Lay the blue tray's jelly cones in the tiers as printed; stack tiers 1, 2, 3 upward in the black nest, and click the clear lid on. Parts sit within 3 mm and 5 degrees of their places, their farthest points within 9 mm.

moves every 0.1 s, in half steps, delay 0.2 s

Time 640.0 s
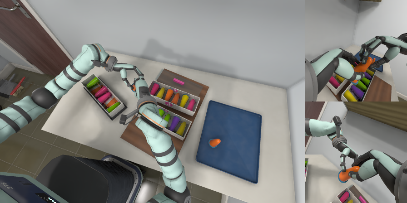C565 R477618322469580551506448585016t513526604i518552605m503556605e510643227 L475623328538555426410502456025t513480604i518443606m504442606e377627318

Rt500502500i500499500m500499500 L496496498t501493498i499504499m500501499
R497494499t500499500i500501500m500501500 L496494498t501488497i499507498m500503498
Rt500499500i500502500m500502500
Rt500498500i500502500m500502500 L499496498t501489498i500508498m500505499
Rt500498500i500503500m500503500
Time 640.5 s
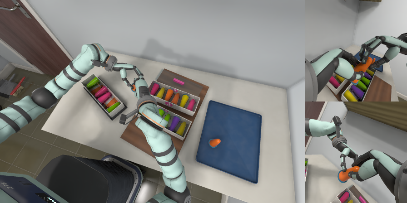C565 R477617322469580551506448585018t513524604i518553605m503557605e510643228 L475623328538555426410502456022t513478604i517444605m504443605e377627318

R498496497t500494500i500507500m500506500 Lm500505499
R500492493t500492500i500510500m500507500 Lt501488497
R503486491t500492500m500505500
R506476484i499505500 L496498498
R509472480 L492500498502502499500
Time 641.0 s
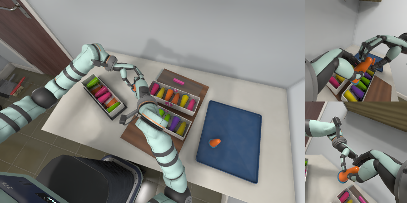C565 R477616321469580552506448585034t513517604i519563605m503564605e511642227 L475623328538555426410502456022t513478604i518445605m504444605e377627318

R512476478497502499500 L486506500508508497500
R512482478 L478512502514514496500
R511492481496502498500 L472518504517520494500
R512500485493504497500 L467522504520524494500
R510504486494504499500 L463524505522524493500
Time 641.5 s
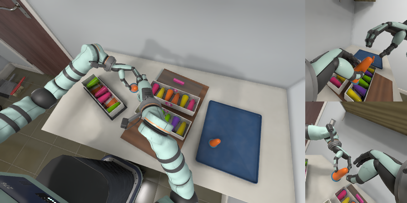C565 R481612316470581550507449586038t513514604i518564605m503565605e516638224 L471626329533561428407509465022t513478604i518445605m504444605e375628317

R510506486494504499500 L463524505522526493500
R510504486493504497500 L463524505523526495500
R510504486493504497500 L462526503525526494500
R510506486494504499500 L462526503523526492500
R510506486494502499500 L462524503522526493500
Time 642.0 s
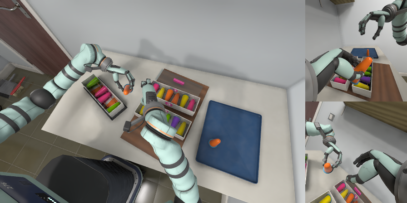C565 R485614312473584546509454588038t513514604i518564605m503565605e518636221 L461635331520574436402519492022t513478604i518445605m504444605e372630318

R511506488494502499500 L463524505523526495500
R511504488494504499500e502500492 L463526505523526495500
R510504486493504497500e501500494 L462526503522526493500
R510504486493504497500e503498491 L462526503523526492500
R510506486494504499500e505496490 L462526503525526494500
